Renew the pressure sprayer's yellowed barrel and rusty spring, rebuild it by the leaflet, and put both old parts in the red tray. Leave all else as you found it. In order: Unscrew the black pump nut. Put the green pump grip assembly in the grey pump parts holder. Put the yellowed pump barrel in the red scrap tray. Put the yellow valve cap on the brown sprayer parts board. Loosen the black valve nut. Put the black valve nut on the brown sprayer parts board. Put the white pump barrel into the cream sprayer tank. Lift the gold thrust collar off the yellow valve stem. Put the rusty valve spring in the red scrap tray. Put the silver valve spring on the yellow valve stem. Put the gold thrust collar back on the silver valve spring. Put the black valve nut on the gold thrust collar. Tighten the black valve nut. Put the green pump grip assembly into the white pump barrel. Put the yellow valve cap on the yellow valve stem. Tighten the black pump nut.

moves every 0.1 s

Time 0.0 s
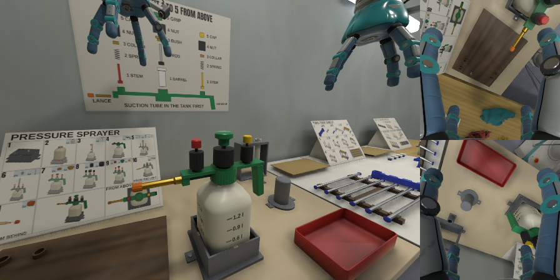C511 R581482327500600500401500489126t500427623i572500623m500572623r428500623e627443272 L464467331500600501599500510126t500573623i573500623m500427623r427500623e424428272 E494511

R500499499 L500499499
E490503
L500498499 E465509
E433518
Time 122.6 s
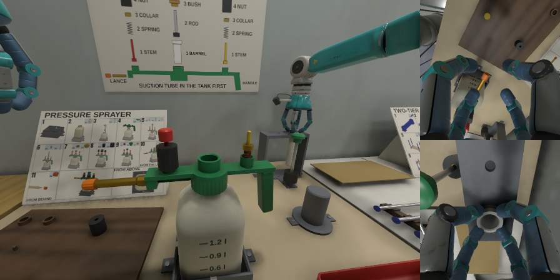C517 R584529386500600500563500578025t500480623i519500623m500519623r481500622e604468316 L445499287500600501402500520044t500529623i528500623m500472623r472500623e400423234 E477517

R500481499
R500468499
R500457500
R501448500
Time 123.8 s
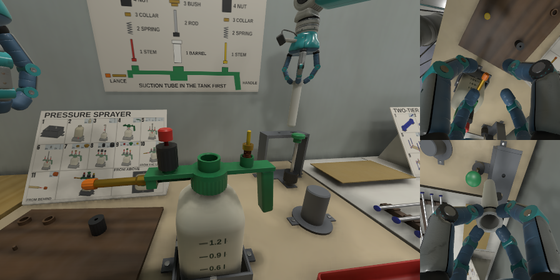C517 R572486374500600500543500590025t500480623i519500623m500519623r481500623e606448311 L445499287500600500402500520044t500529623i528500623m500472623r472500623e400423234 E477517

R456492453499477500500t500511494i483499492m500484492r516499492
R455492453499475501500t500512494i481499491m500482491r517499491
R456493453499475501500i480499491m500481491r518499491
R455492452500475501500t500512494i481499491r518499491
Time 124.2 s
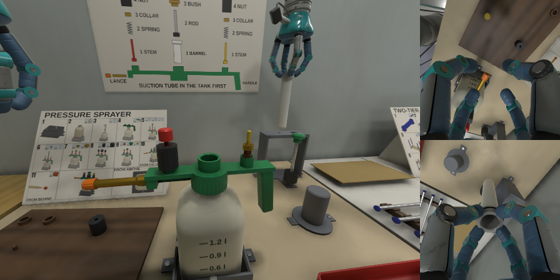C517 R554483354500600500508500600025t500481622i518500623m500519623r481500622e608446308 L445499287500600500402500520044t500529623i528500623m500472623r472500623e400423234 E477517

R456492453500474500500i481499491r518499491
R456492454499474500500i481499490m500481490r518499491e484491505
R456493454499474500500t500510495i484499492m500484492r515499493
R457492454499475501500t500509496i486499493m500486493r513499494
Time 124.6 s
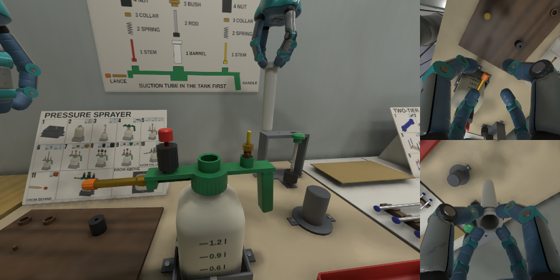C517 R535481334501600501470500595025t500481622i518500623m500519623r481500622e601443310 L445499287500600501402500520044t500529623i528500623m500472623r472500623e400423234 E477517

R456492453499475501500t500508496i487499494m500487494r512499494
R456492454499476500500i487498494r512499494e465490508
R457492454500477500500i486498494r513498494e461489506
R459493456500480501500i486498494r513498495e460490504
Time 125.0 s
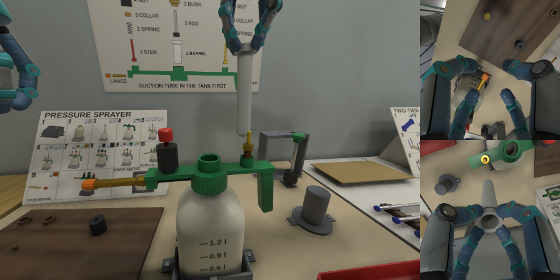C517 R516478315500600500438500579025t500481622i519500623m500519623r481500622e587438314 L445499287500600500402500520044t500529623i528500623m500472623r472500623e400423234 E477517

R464495461500484501500i486498494r513498495e462492503
R473500471499487500500i486498494r513498495e470496502
R483505481499489500500i486498494r513498494
R492504491i486498494r513498494
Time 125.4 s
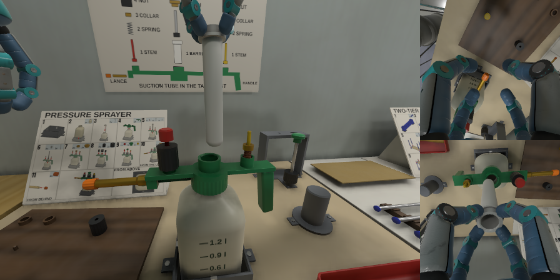C517 R503478302501600500423501564025t500481622i519500623m500519623r481500623e574437315 L445500287500600500402500520044t500529623i528500623m500472623r472500623e400423234 E477517

R498500497500498501500i486498494r513498494
R500499499i486498494r513498494
Ri486498494r513498494
Ri486498494r513498494
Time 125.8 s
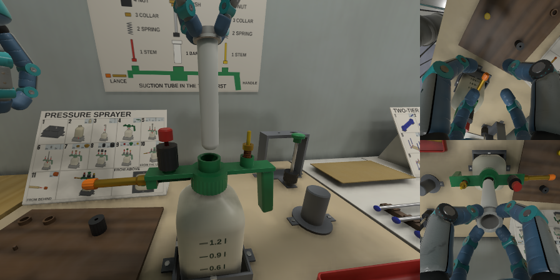C517 R502479301500600500422500563025t500481622i519500623m500519623r481500622e573437315 L445499287500600501402500520044t500529623i528500623m500472623r472500623e400423234 E477517

R500500499i486498494r513498494
R499501499i486498494r513498494
R499502499i486498494r513498494
R499502499i486498494r513498494
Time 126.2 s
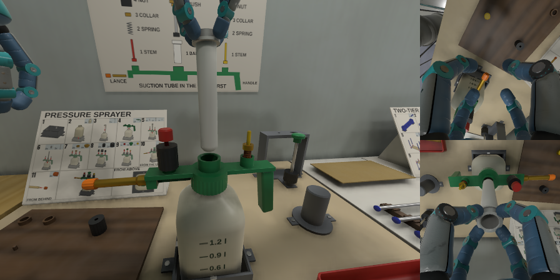C517 R502479301500600500422500563025t500481622i519500623m500519623r481500622e573437315 L445499287500600501402500520044t500529623i528500623m500472623r472500623e400423234 E477517

R500503499i486498494r513498494
R500504499i486498494r513498494
R501504499i486497493r513498494
R501503499i486497493r513497494
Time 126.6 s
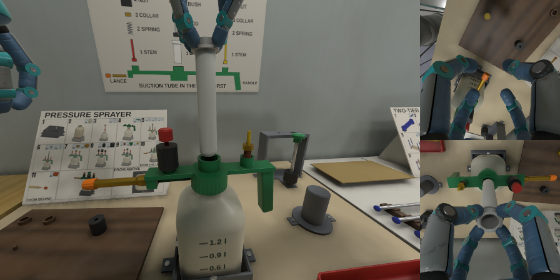C517 R502482301500600500422500563025t500481622i519500623m500519623r481500622e573438316 L445499287500600501402500520044t500529623i528500623m500472623r472500623e400423234 E477517

R501503499i486497493r513497494
R500503499i486497494r513497494
R500504499i486497494r513497494
R500504499i486497494r513497494
